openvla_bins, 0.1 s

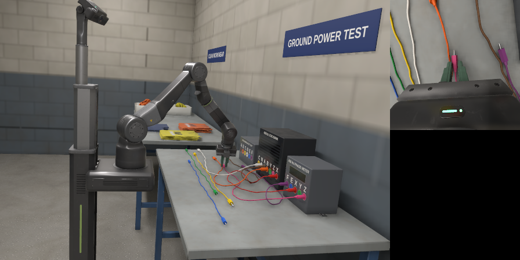R 169 199 1894, -8 86 50, 100 7 4, 14. Base. Camera 1370, 7 -98 -17

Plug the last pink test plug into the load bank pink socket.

129 116 122 128 132 129 0 128 128 128
